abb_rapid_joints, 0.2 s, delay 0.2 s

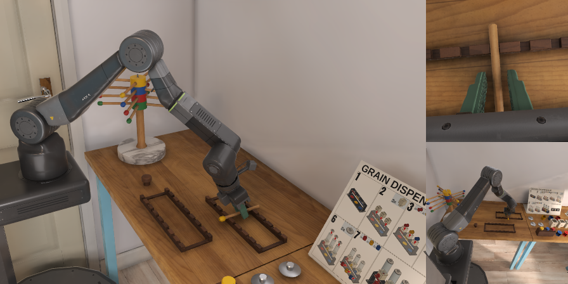R joints 42 62 66 27 37 -62, 551 -442 21, 41 0 -91, 0 -100 0, 26. Torso joints 484. Camera -113 -1326 800, 48 76 -44, 85 -52 2
MoveAbsJ [42.2,62.0,66.0,27.1,36.8,-61.7], vmax, fine, tool0;
g_MoveTo 25.6;
Set_torso [483.9];

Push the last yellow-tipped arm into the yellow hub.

MoveAbsJ [42.1,62.1,65.8,27.1,36.7,-61.6], vmax, fine, tool0;
g_MoveTo 0.0;
